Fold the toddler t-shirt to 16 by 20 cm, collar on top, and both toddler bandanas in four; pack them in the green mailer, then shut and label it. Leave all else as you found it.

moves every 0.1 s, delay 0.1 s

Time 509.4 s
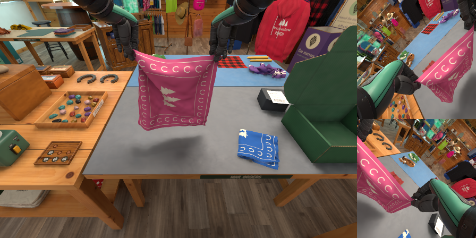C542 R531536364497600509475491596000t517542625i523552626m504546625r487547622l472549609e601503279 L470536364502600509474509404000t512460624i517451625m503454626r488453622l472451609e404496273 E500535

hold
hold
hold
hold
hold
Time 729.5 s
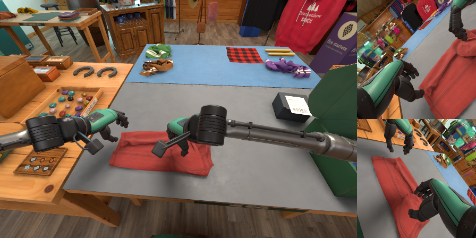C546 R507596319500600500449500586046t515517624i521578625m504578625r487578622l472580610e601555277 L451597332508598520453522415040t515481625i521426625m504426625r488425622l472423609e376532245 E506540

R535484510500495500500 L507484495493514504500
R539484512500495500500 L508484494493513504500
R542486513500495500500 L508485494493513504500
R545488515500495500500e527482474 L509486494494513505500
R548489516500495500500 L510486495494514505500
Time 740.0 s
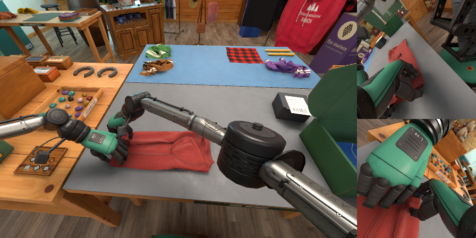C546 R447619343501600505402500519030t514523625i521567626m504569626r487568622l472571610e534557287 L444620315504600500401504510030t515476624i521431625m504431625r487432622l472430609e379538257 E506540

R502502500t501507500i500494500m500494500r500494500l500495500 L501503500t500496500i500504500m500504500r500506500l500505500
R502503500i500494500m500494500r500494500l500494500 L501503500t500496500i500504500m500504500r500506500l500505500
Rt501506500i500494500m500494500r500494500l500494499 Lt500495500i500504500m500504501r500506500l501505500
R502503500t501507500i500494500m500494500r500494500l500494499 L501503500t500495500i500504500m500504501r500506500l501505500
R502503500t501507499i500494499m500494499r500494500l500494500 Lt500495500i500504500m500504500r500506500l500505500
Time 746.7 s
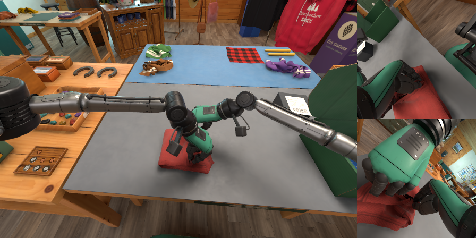C546 R519612341474596509405473513000t511538624i517551625m503551625r487547621l472549609e604562269 L516613312475597503404474513000t514460625i522446626m504446626r487453622l472451609e425543302 E506540

L504503499
hold
hold
hold
R500500500499500499500t506517494i503488496m501497498r500503501l499503500 L499499500500500498500t502480492i498510496m500504498r500497500l499498501
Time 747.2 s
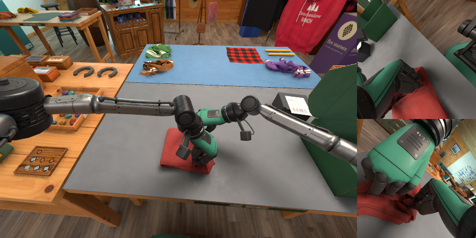C546 R520613340474596509405473513000t511538624i517551625m503551625r487547621l472549609e605563269 L518614312474597503404474513000t514460625i522446626m504446626r487453622l472451609e426543302 E506540

R500499500499500497500t504501498i503503500m501509500r500509501l497513502 L499498500500500497500t501498498i499496499m500492500r499488501l497489502
R499498500500500496500t503483500i503522501m501519501r499524501l498525501 L499498500500500496500t501519499i500480500m500480500r499471502l498477501
R499498500500500496500t502476500i500527500m500523500r500525500l501526500 L500498500499500496500t501527500i500478500m500477500r500471501l500475500
R499498500499500496500t501477501i500525499m500516500r501517499 L500499500499500496500t501526500i500480500r501482499
R500499500499500496500t500489500i500513498m500511499r501511499l501510499 L500499500500500496500t500513500r501493498l501490499
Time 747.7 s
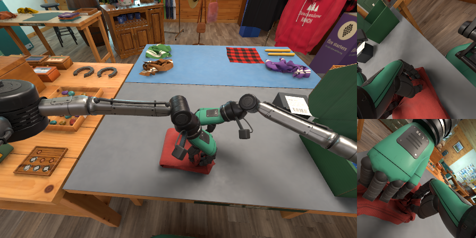C546 R521613341479598508403478513042t515517624i521575626m504573626r487573622l471577610e604561271 L518614312480598503403480513044t515482625i521424626m504423626r487422623l470424611e423544301 E506540

R500498500500500496500t500497500i500504499r500507499l501505499 L500499500500500496500t500504499i500497499l502494499
R500498499500500496500 L500498500499500496500l502496499
R501498499499500496500r500502500e500492504 L501498499499500496500
R503499500499500496500 L503499499499500496500
R507499500500500495500 L507499499500500496500
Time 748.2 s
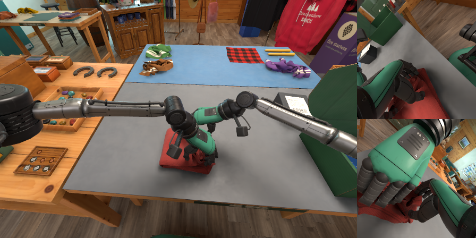C546 R521612340486599507402485513050t515514624i521579625m504579625r487580621l472582609e604558272 L518613312487599502402487513050t515486624i521421625m504421626r487420622l473418609e421545300 E506540

R511499499500500494500 L511499499499500495500
R514498498499500494500 L514499498499500495500
R514498498499500494500 L514498499499500495500e506502502
R511496499499500495500 L511496499500499496500
R507492499499500496500 L507492500500499496500
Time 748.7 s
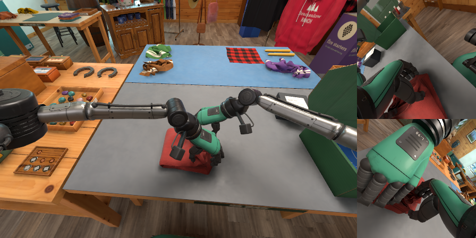C546 R528611340496600506401495514050t515514624i521579625m504579625r487580622l472582609e606555272 L525613312495600500401495513050t515486624i521421625m504421626r487420622l473418609e423547300 E506540

R504483499499500497500 L504483499500499496500
R503475500500499497500 L502475499500499497500
R501473500500500498500 L501474498500499498500
R500478500500500498500 L499479499
R496483500 L496483499
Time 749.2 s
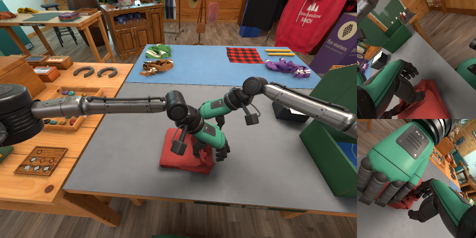C546 R529601340500600505401500513050t515514624i521579625m504579625r487580622l472582609e607551273 L526603311500600500401500512050t515486624i521421625m504421626r487420622l473418609e421544300 E506540

R492486501 L492486500
R487488501e494493508 L488487501500499500500
R483489502 L484488501
R479490502 L479488501
R476491502 L476490501e478493490
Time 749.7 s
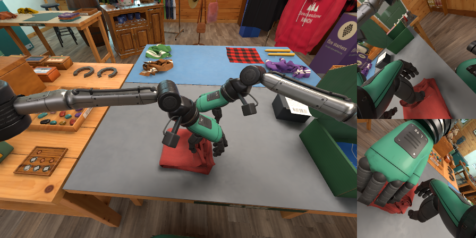C546 R523596340501600505401500513050t515514624i521579625m504579625r487580622l472582609e603548277 L521597311500600500401500511050t515486624i521421625m504421626r487420622l473418609e414541297 E506540

R472491503 L472491502e475493487
R468492503 L469493502e473495484
R465494504 L465493502499499500500e472495481
R461495504 L461495502
R458496504 L458496503
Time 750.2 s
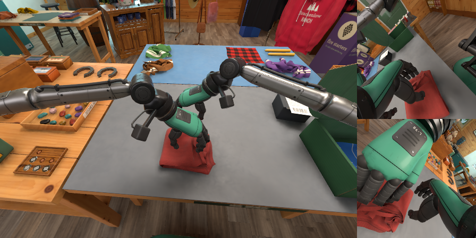C546 R506592342501600505401500513050t515514624i521579625m504579625r487580622l472582609e593547285 L503592312500600500400500510050t515486624i521421625m504421626r487420622l473418609e400538289 E506540

R458497504 L459497503
R473499502e479496510 L473499502
R489499501 L489500500
hold
hold
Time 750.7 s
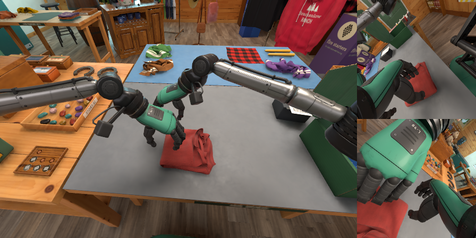C546 R495591344501600505401500513050t515514624i521579625m504579625r487580622l472582609e584546289 L492592313501600500400501510050t515486624i521421625m504421626r487420622l473418609e393538281 E506540

hold
R500505499t500503500i500499500r500498500l500498500 L499504500t500497500i500501500m500501499r500502500l500502500
R499510499499500499500t501509499i500496500m500498500 L499510500500500499500t500491500i500504500m500503499
R499516498499499498500t500503500i500499500m500499500r500498500 L499516499500500498500t500497500i500501500m500501500
R499517498499499498500t501509499i500495500m500497500 L499519499500500498500t500491499i500505500m500503500
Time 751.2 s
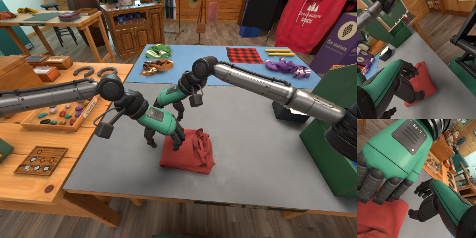C546 R494594343501600504401501513043t515520624i521577625m504578625r487579622l472580609e583547289 L492594313501600500400501510043t515481624i521423625m504422625r487422622l473420609e393539281 E506540

R500521498499499498500t500496500i500501500m500499500 L498522499500500498500t500503500i500499500m500500501
R499522498499499498500i500501500 L498523500500500497500
R499524498499499497500i500502500m500501500 L498524500500500497500m500499500
R499524499 L499525500500500497500
R500524499 L500525499e501506500
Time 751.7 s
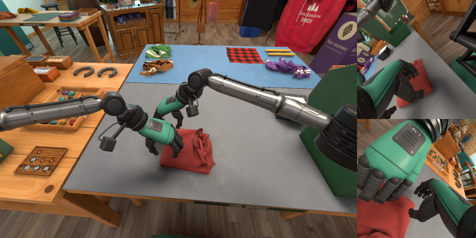C546 R494605342506600503401505511045t515517624i521577625m504577625r487578622l472580609e580552289 L491606313505600499401505510045t515483624i521423625m504423625r487422622l473420609e392544279 E506540

R500523500 L500524500
R500522500 L500522500
R500520500500500499500e496505499 L500521500
R500517499 L500517500
R500513500 L500513499
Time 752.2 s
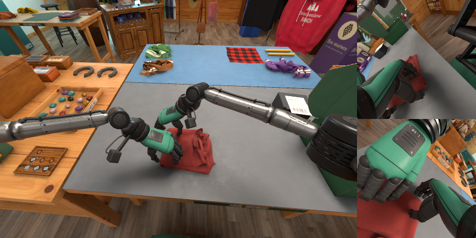C546 R494616342507600502401506511046t515516624i521577625m504577625r487578622l472580609e579556288 L491617313506600499401506510046t515483624i521423625m504423625r487422622l473420609e394547280 E506540

R500508499 L500508499
R500503500
Rt500500501
hold
Lm500499501
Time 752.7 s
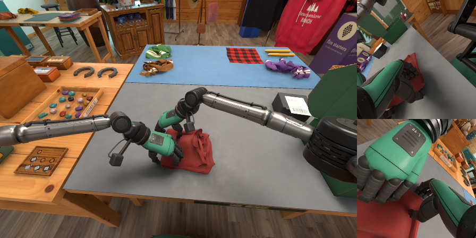C546 R494618343507600503401507511046t515516624i521577625m504577625r487578622l472580609e578556288 L491619313507600500401507510045t515483624i521423625m504423625r487422622l473420609e394548280 E506540

hold
R501502500t500505500i500495500m500495500r500495500l500495500 Lt500495501i500504501m500504501r500505500l500504500
R502502500500500501500 L501504500
R503502500i500495500r500495500l500495500 L502504500t500495500i500505500m500504500r500506500l500504500
R503503500t500505500i500495500m500496500r500495500l500495500 L501504500t500495500i500507500m500505501r500506500l500504500
R503503500i500495500m500496500r500495500l500495500 L501504499t500495500i500506500m500504501r500506500l500505500
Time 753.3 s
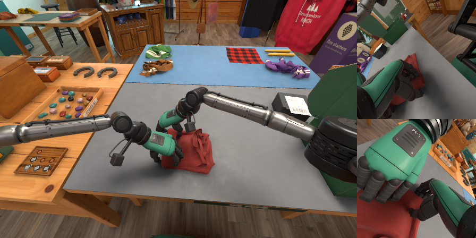C546 R495618342507600503401506511035t515520625i521570625m504571625r487571622l472573609e579556288 L492619313508600500401507510033t515477625i521429626m504428625r487430622l472426609e394548281 E506540

R503502500t500505500i500495500m500496500r500495500l500495500 L501504499i500506500m500504501r500506500
R503503500t501505500i500495500m500496500r500495500l500495500 L501504500t500495500i500507500m500505500r500506500l500505500
R503503500t501505500i500495500m500496500r500495500l500495500 L501504500t500494500i500507500m500505500r500506500l500505500
R503503500t501506500i500495500m500496500r500495500l500494500 Li500507499m500505500r500506500l500505500
R503503500t500506500i500494500m500495500r500495500l500494500 L500505500t500494499i500508499m500505500r500506499l500505500
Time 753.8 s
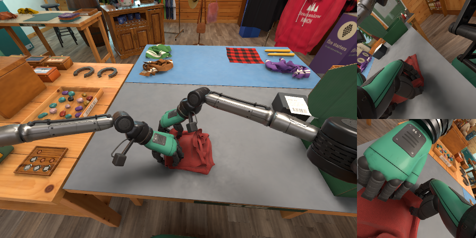C546 R496618342507600503401506512025t515525625i521564626m504566625r487564622l472565609e580556288 L493619313507600500401507510021t515471625i521436626m504434625r487438622l472433609e395548281 E506540

R503503500t500506500i500494500m500495500r500495500l501494500 L500505500t500494499i500508499m500504500r500507499l500506500
R503503500t500507500i500494500m500495500r500495500l501494500 L501504500m500504501r500506500l500506500
R503503500t500507499i500493499m500495500r500495500l500494500 L500504500t500496500i500501500m500504501r500505500l500506500
R503503500t500508499i500493499m500495500r500495500l500495500 L500505499t500496500m500504500r501506500l500506500
R503503500t500503499i500493499m500495500r500494500l500494500 L501505499t500495500m500505500r501507499l500506500
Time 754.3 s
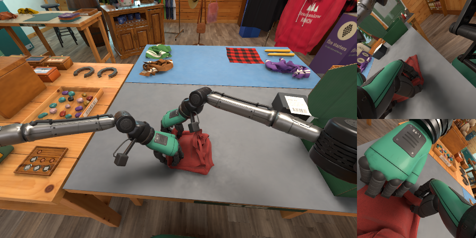C546 R497618342506600503401506511013t515530625i521557626m504559625r487557622l472556609e581556287 L494619313507600500401507510011t515466625i521441626m504440625r487445622l472442609e396548282 E506540

R503503500i500493500m500495500r500494500l500494500 Lt500494500m500505500r500507499l500506500
Ri500493499m500494499r500494500l500494500 L501504500m500505500r500506499l501506500
Ri500492498m500494499r500494499 Lt501490497i500505499m500501499r500499499l501500500
Rm500494500 Lt502479492i500511497m500505498r501500499l501499500
Ri499497499m500494500 Lt504469487i499516495m501508497
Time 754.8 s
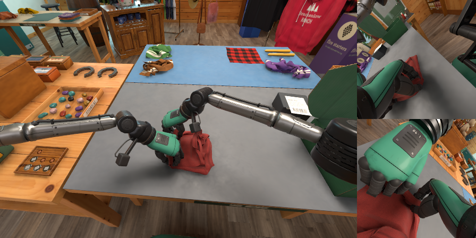C546 R498618342506600503401506511008t515529625i522551626m504552626r487548622l472549610e582556287 L495619313507600500401507510005t514463625i521443626m504443625r487448622l473447610e397549283 E506540

Rm500496499 Lt504469486i499516494
Rt501515496i499492497m500496497
Rt503526492i499486494m501494496 L499505499i500516493l500501500
Rt504533488i498482492m501492495
hold
hold
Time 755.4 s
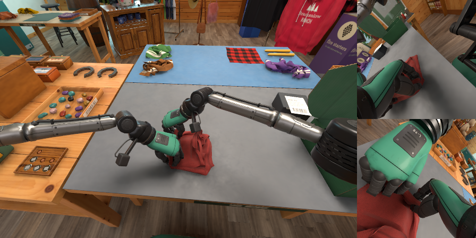C546 R498618342506600503401506511005t515532625i522551626m504552626r487548622l472549610e582556287 L495619313507600500401507510004t515462625i522444625m505443625r488448622l473448610e396549283 E506540

Rt503531487i497482492m500490495
R501501500 L499503499
R502494500 L501495499499500501500
R503484501501500501500t504531487i498481491 L502485498499500502500
R504474501m502489495 L504475499m500508496
R505469500501500502500 L504470499500500502500
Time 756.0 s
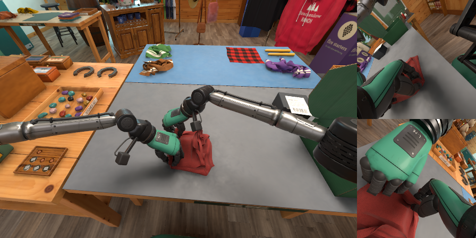C546 R499614342506600503401505511004t515532625i522551626m502551626r487548622l472549610e584554286 L496615312505600499401505510003t515462624i522445625m505443625r488448622l473448610e396547282 E506540

R504471499t504532487e510486500 L504471498e500486504
R503477499501500501500 L504476499
R502486500 L502486500500500501500
L501495500
hold
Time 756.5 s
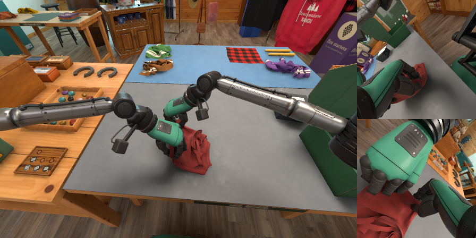C546 R500603342504600505401504511004t515532625i523551626m501551626r487548622l472549610e587550287 L497604312503600500401503510003t515462624i522445625m504443625r488448622l473448610e396542284 E506540

hold
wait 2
R504493499501500500500 L504492499
R508484499502500501500 L509484499
R512476499503500501500 L513476498500500501500
R513472498503500501500 L513472498
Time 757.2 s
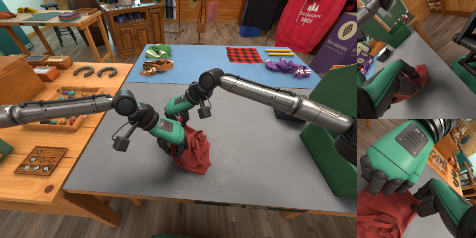C546 R502599341503600507401503511004t515532625i523551626m501551626r487548622l472549610e591548286 L499600312503600500401503510003t515462624i522445625m504443625r488448622l473448610e398541286 E506540

R512468498504500501500 L512468498500500502500
R509466499504500501500 L509465498
R505464499504500501500 L506463498501500502500
R502463499504500501500e506483500 L502462499e502483504
R499463499504499500500i496481491e503481502 L498463499e500483501
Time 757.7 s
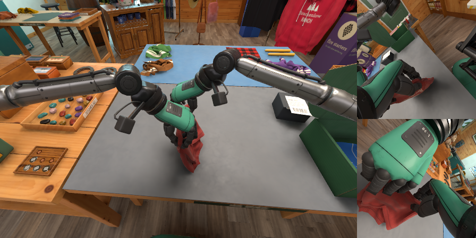C546 R507582341502599514401500512004t515532625i523551626m501551626r487548622l472549610e596542284 L504583311500600500401500510003t515462624i522445625m504443625r488448622l473448610e401534289 E506540

R496464500504499499500 L495463500499501500500e498485499
R493466500504499499500 L493466500
R491469500504499500500 L491469500
R490474501503499500500 L491474500
R491479501502500500500 L492478500
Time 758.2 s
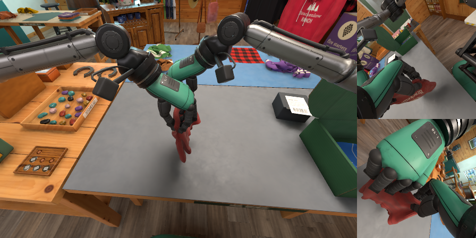C546 R503564341502598521400500510004t515532625i523551626m501551626r487548622l472549610e594534286 L501565312500600500401500511003t515462624i522445625m504443625r488448622l473448610e399529288 E506540

R495487501 L494487500
R499495500501500500500
R500500500 L500499500
hold
hold
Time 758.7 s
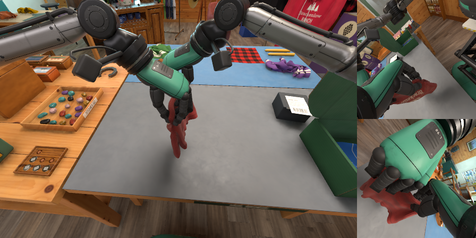C546 R502561341502597522400500510004t515532625i523551626m501551626r487548622l472549610e593533287 L499561312500600499401500511003t515462624i522445625m504443625r488447622l473448610e399528287 E506540

hold
hold
hold
hold
hold
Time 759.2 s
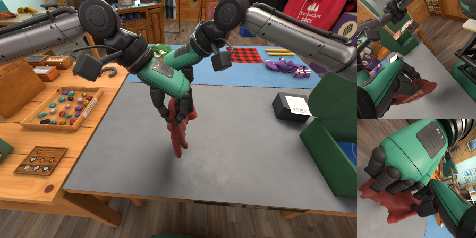C546 R502561341502597522400500510004t515532625i523551626m501551626r487548622l472549610e593533287 L499561312500600499401500511003t515462624i522445625m504443625r488447622l473448610e399528287 E506540

hold
hold
hold
hold
hold
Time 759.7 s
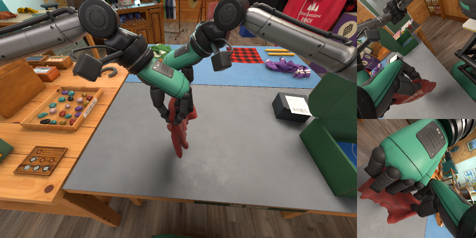C546 R502561341502597522400500510004t515532625i523551626m501551626r487548622l472549610e593533287 L499561312500600499401500511003t515462624i522445625m504443625r488447622l473448610e399528287 E506540

hold
hold
hold
hold
hold
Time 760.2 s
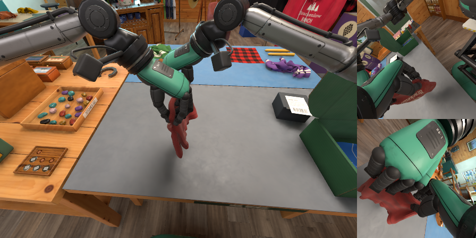C546 R502561341502597522400500510004t515532625i523551626m501551626r487548622l472549610e593533287 L499561312500600499401500511003t515462624i522445625m504443625r488447622l473448610e399528287 E506540

hold
B500498500
B500493500
B500485500
B500476500
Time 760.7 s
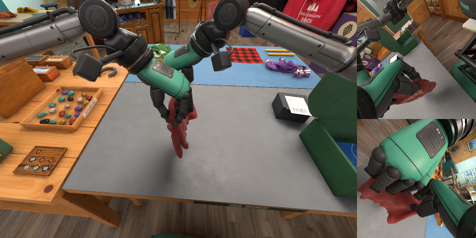C546 R502561341502597522400500510004t515532625i523551626m501551626r487548622l472549610e594533287 L499561312501600499401501511003t515462624i522445625m504443625r488447622l473448610e400528287 E506540

B499468500
B499460500
B499453500
B500447500
B499442500
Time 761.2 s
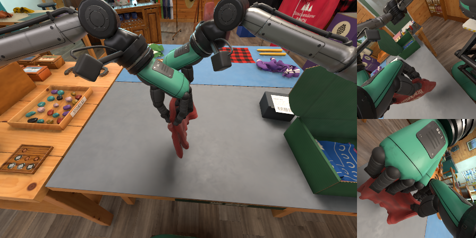C546 R502561341502597522400500510004t515532625i523551626m501551626r487548622l472549610e594533287 L499561312500600499401500511003t515462624i522445625m504443625r488447622l473448610e399528287 E506540

B499438500
B499434500
B499432500
B499431500
B499432500
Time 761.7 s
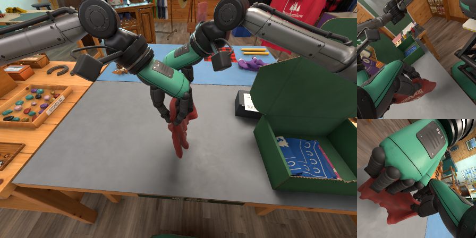C546 R502561341502597522400500510004t515532625i523551626m501551626r487548622l472549610e593533287 L499561312500600499401500511003t515462624i522445625m504443625r488447622l473448610e398528287 E506540

B499433500
B499436500
B499439500
B499444500
B499450500
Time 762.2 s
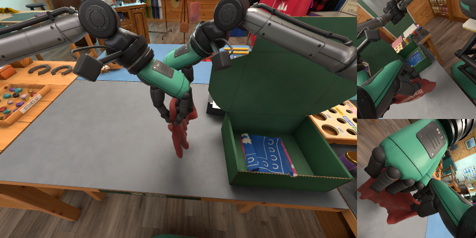C546 R502561341502597522400500510004t515532625i523551626m501551626r487548622l472549610e593533287 L499561312500600499401500511003t515462624i522445625m504443625r488447622l473448610e398528287 E506540

B500457500
B500463500
B500471500
B499480500
B500488500
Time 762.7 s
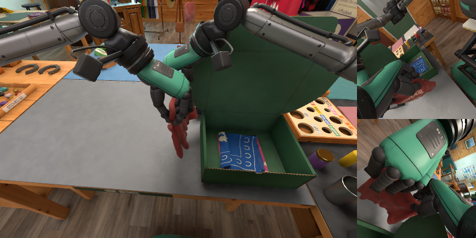C546 R502561341502597522400499510004t515532625i523551626m501551626r487548622l472549610e593533286 L499561312500600499401500511003t515462624i522445625m504443625r488447622l473448610e399528287 E506540

hold
hold
hold
hold
hold
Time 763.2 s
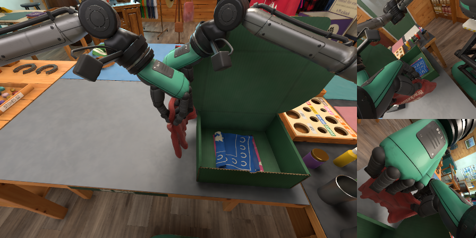C546 R502561341502597522400500510004t515532625i523551626m501551626r487548622l472549610e594533287 L499561312500600499401500511003t515462624i522445625m504443625r488447622l473448610e399528287 E506540

hold
hold
hold
hold
hold
